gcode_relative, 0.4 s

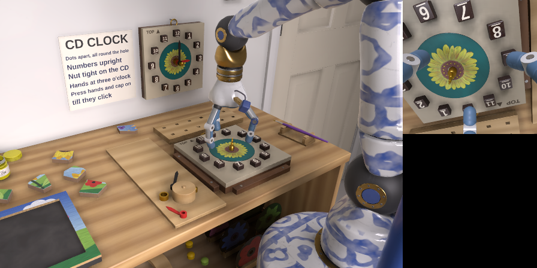R 423 49 85, 0 0 -100, 72 69 0, 94, tips 0 -58 147, 47 27 147, -46 27 146. Base. Camera -166 559 489, 71 -53 -46, -58 -81 3

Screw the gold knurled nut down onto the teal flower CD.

G91 G1 X-9.8 Y42.9 Z-1.2 A0.0 B0.3 C-5.1 S62.7
M100 (thumb) 0.0 11.0 0.0
M100 (index) -11.9 -7.2 -11.4
M100 (middle) 12.4 -7.7 -11.3
